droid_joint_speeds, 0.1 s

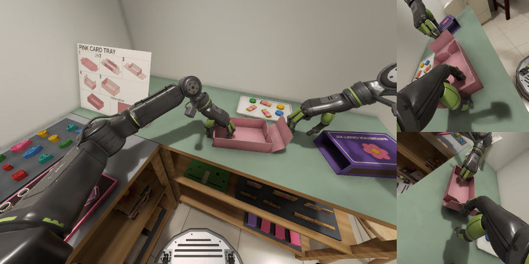R joints 77 76 -58 94 116 -84 -46, 430 -360 885, 1 1 -100, 39 92 1, 35, tips 15 22 124, 24 73 125, 6 72 125, -10 40 65, -21 39 59. L joints 78 12 -67 77 96 -76 -36, 470 -79 816, -2 -2 -100, 13 99 -2, 59, tips 15 -11 124, 24 -82 126, 6 -89 126, -10 -40 66, -21 -39 60. Torso joints 234. Base. Head 0 45. Camera 102 -3 1205, 71 0 -71, 0 -100 0

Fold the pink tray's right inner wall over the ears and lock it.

[0.35, -0.27, -0.31, 0.02, 0.03, -0.03, 0.04, 0.61, 0.000, 0.000, 0.000, 0.000, 0.000, 0.000, 0.000, 0.000, 0.000, 0.000, 0.000, 0.000, 0.000, 0.000, 0.000, 0.01, 0.00, 0.00, 0.00, 0.01, -0.01, 0.01, 0.41, 0.000, 0.000, 0.000, 0.000, 0.000, 0.000, 0.000, 0.000, 0.000, 0.000, 0.000, 0.000, 0.000, 0.000, 0.000, -0.006, 0.000, 0.000, 0.00, 0.00, 0.00]
